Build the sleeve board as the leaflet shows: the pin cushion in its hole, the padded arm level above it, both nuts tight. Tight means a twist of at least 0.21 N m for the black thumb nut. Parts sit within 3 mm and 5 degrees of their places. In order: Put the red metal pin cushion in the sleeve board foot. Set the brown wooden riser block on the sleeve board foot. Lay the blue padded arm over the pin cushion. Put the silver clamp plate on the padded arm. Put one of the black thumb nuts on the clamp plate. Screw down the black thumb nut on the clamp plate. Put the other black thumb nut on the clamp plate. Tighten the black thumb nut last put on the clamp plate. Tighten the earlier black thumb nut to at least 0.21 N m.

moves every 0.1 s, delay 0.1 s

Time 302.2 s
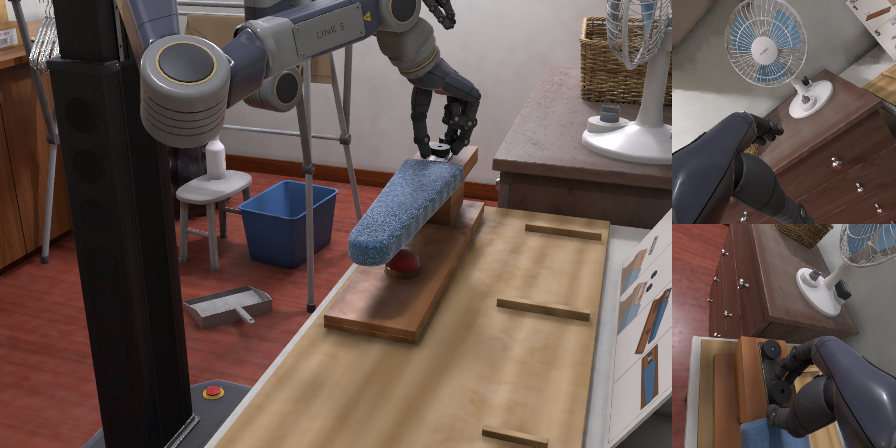C523 R537583517499600499578501563032t516524624i524570625m506571626r490542559l478540554e460546451 L538559618532594488412534533096t515512623i521394624m504394625r487393622l472396602e469580602

R500499500501451500500t498498500r500499504
R499499501501448500500t499499500r500500502l500500502
R499500500501445501500e542480520
R500500500500444501500t499499500l501499502
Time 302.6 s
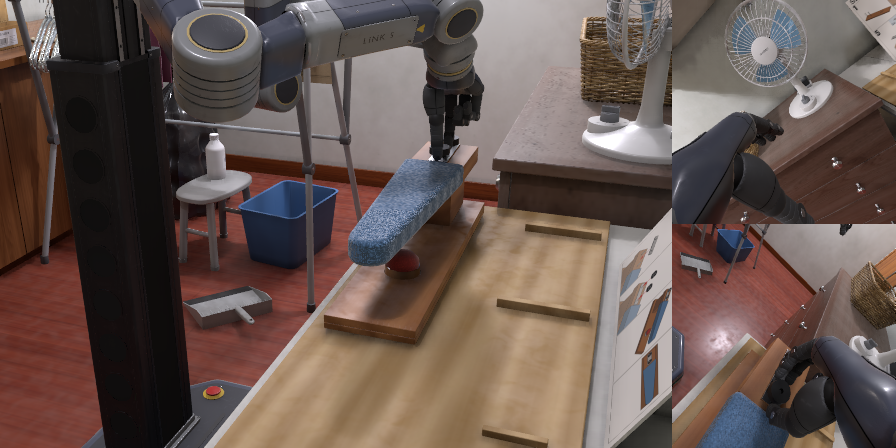C523 R537583517500600499514501599032t515524624i524570625m506571625r490540564l478540557e471540453 L538559618532594488412534533096t515512623i521394624m504394625r487393622l472396602e469580602

R500500501500444500500
R499500501500444500500e542477538
R498499501500453501500
R498498501500474501500r500500501
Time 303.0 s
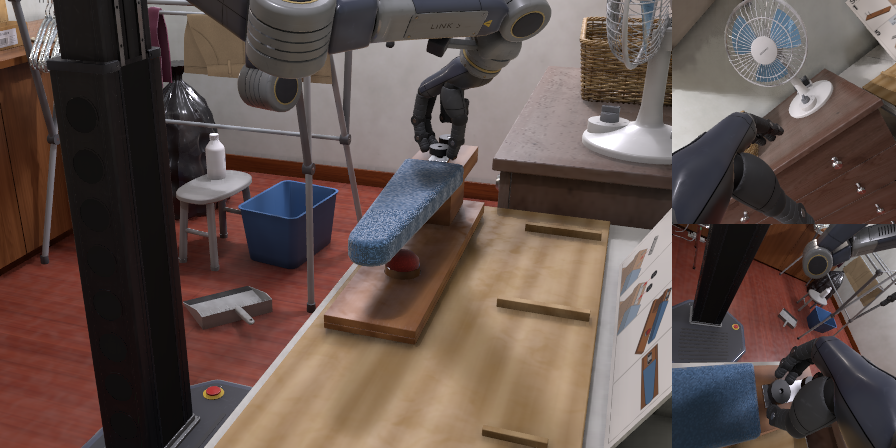C523 R538583517501600500436500577033t515523624i524570625m506571625r490541565l479539559e489530466 L538559618532594488412534533096t515512623i521394624m504394625r487393622l472396602e468580602

hold
Rl500500501
hold
hold
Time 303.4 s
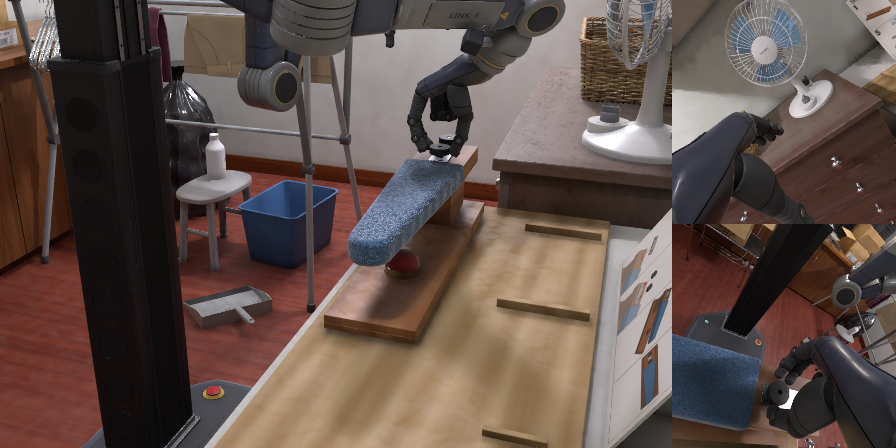C523 R537583518500600501420499560033t515523624i524570625m506571625r490541566l479539559e494528472 L538559618532594488412534533096t515512623i521394624m504394625r487393622l472396602e468580602

Rt500502500i500497500m501498500
Rt500505500i500495500m501496500
R499500499500501499500i500495500m500496500
Rt500504500i500495500m500496500
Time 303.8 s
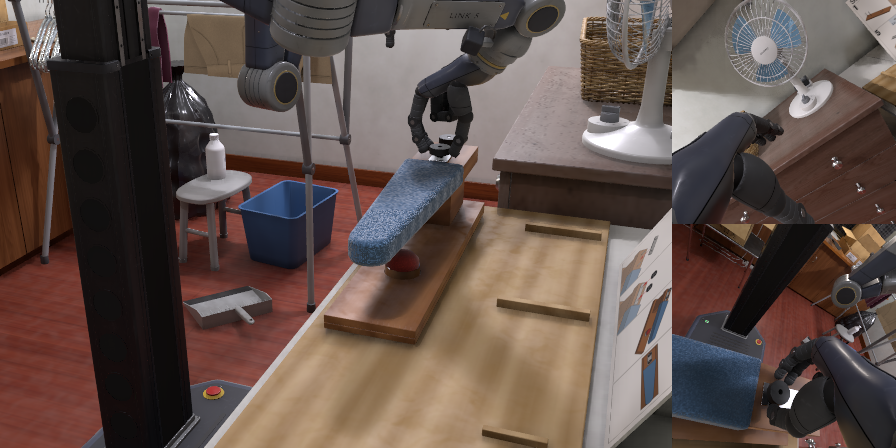C523 R537583518499600500420499560029t515525624i524568625m507569625r490541566l479539560e494528472 L538559618532594488412534533096t515512623i521394624m504394625r487393622l472396602e468580602

R499499499500501500500t500499500i500495500m500496500
R499499500500505500500t501498500i500499500m500496500
R499500500499523500500t501504499i499498499m500499499
R499500499500543500500t501509498i499496498m500498498r500500498l500500498e472516469
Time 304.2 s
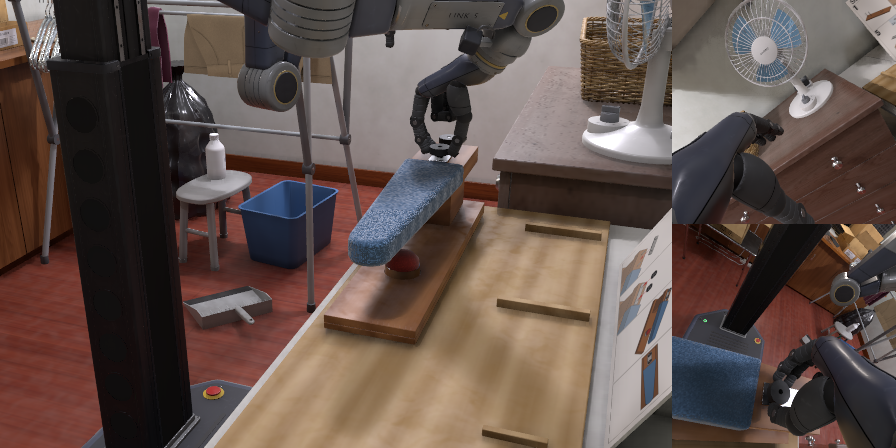C523 R537583517500600500423500563025t514525624i524565626m507565625r490541566l479539560e493528471 L538559618532594488412534533096t515512623i521394624m504394625r487393622l472396602e468580602

R498500499500554500500t501513497i499494498m500496498r500500497l501500497
R498500499500556499500i499493498e456521466
R498499500500556499500t503510498r500500497l501501497
R498499500501555499500r500500497e458516477
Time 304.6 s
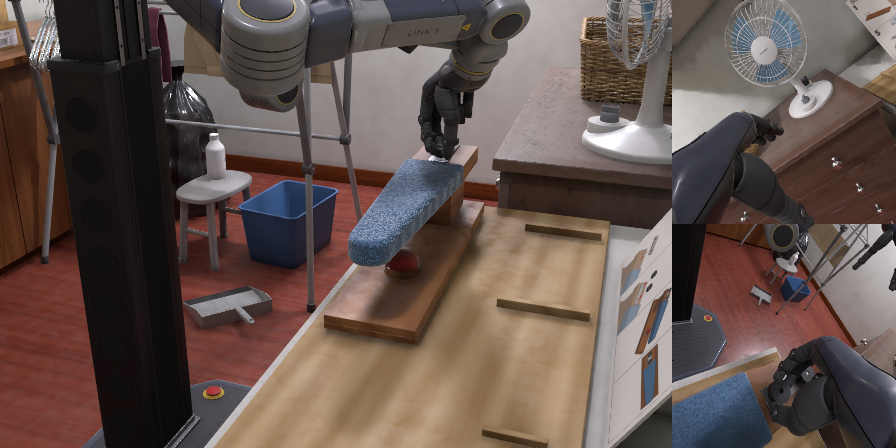C523 R538583517500600499484501599022t513528624i524565625m507566625r490541563l479539557e478536457 L538559618532594488412534533096t515512623i521394624m504394625r487393622l472396602e469580602

R498499501501552499500l500500498e463518486
R498499501501550500500m499495498r499500497l500500498e469524498
R499499501500549500500
R499499501500548499500r500501497l500501498
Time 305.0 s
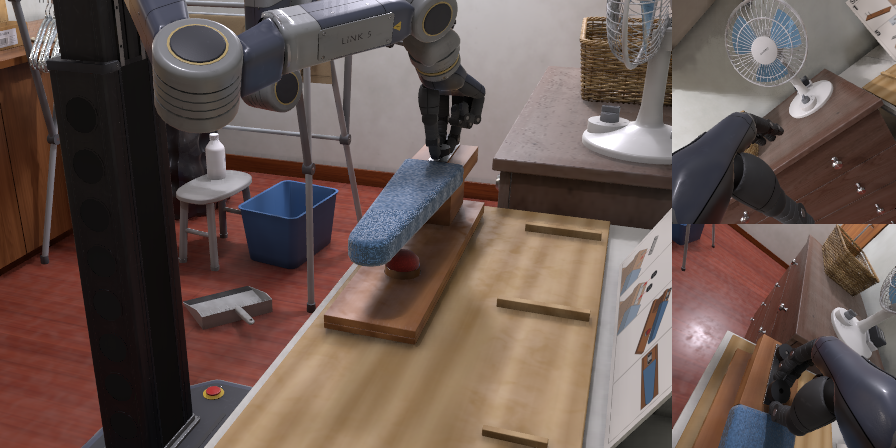C523 R537583517499600500566501575022t514528624i524565625m506565625r490540560l479540554e460547452 L538559618532594488412534533096t515512623i521394624m504394625r487393622l472396602e469580602

R499499501500549499500
R499499501500551499500
R499498501499553499500t503510498r499501498l500501498
R500498501499555500500e527515535
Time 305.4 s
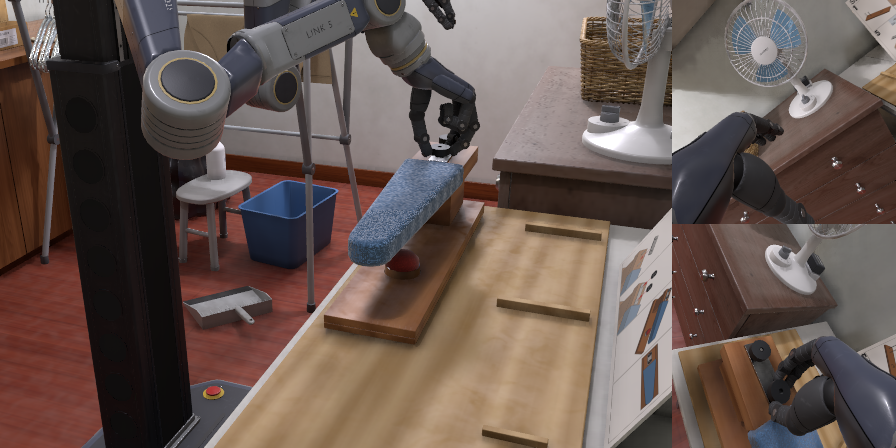C523 R537583517500600501598500521022t514527624i524565625m506565624r490541557l479541552e459554457 L538559618532594488412534533096t515512623i521394624m504394625r487393622l472396602e469580602

R500499501499556500500e536505535
R499498500499556499500e539499537
R499498500499547499500
R499498501499526500500
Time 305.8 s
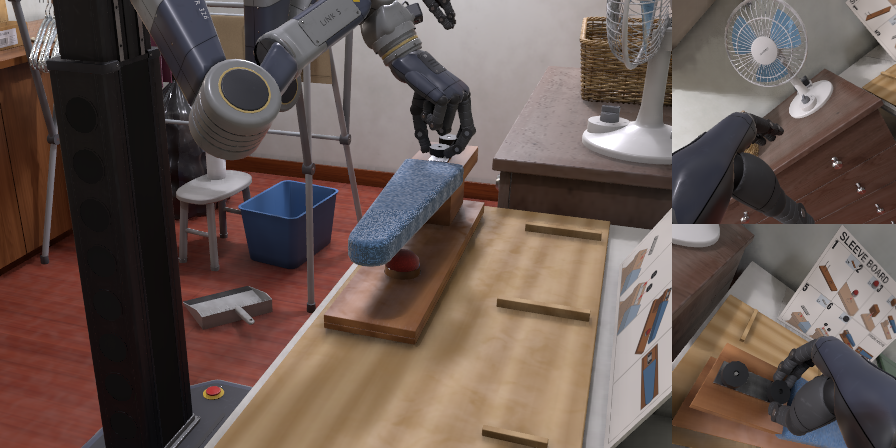C523 R537583517500600501582501442023t514527624i524564625m506565624r490542556l478542551e472557472 L538559618532594488412534533096t515512623i521394624m504394625r487393622l472396602e469580602

hold
R499498500499501500500
Rt503510498i499495499m500497500r500501500
Rt502506499i499497500m500498500
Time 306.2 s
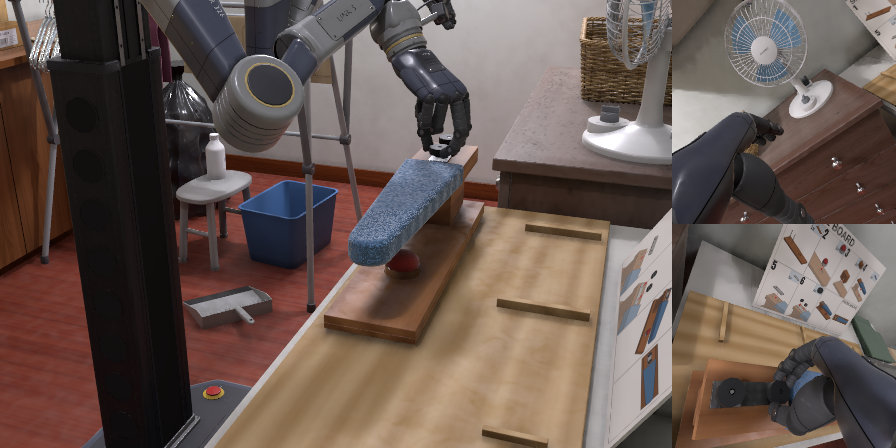C523 R537583517500600500566500425023t514527624i524564625m506565624r490542556l478542551e476557477 L538559618532594488412534533096t515512623i521394624m504394625r487393622l472396602e469580602

Rt500501500i500499500m500499500r500500499
R499499500500491500500t500499500i500501499m500501499r500499500
R499500500500470500500t500498500i500502499m500503499e483498475
R499500500500452500500t500497500i500504500m500504500
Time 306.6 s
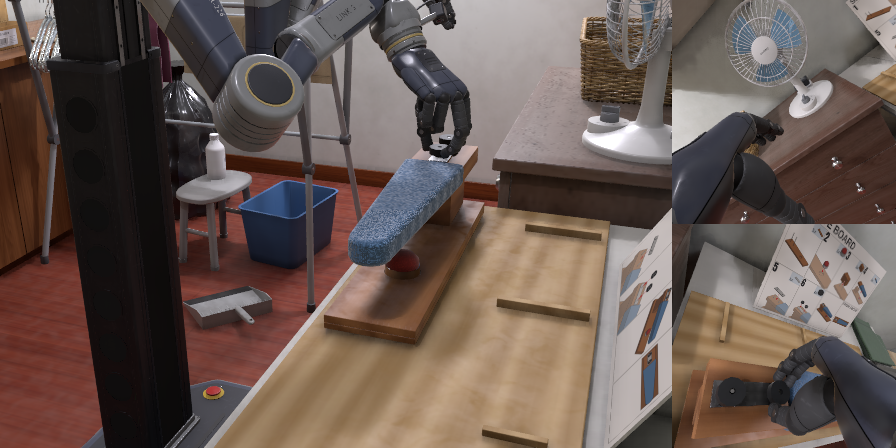C523 R538583517500600500570500429025t514526625i524565626m506565625r490542556l478542551e476557476 L538559618532594488412534533096t515512623i521394624m504394625r487393622l472396602e469580602

R498499499500445500500m500503500e466493458
R498500499500444500500i500503500r500499502l500499501
R498500500501446500500t501500500m500501500r500499504l500499503
R498500501501448501500i500501500r500499507l501497504e485477470
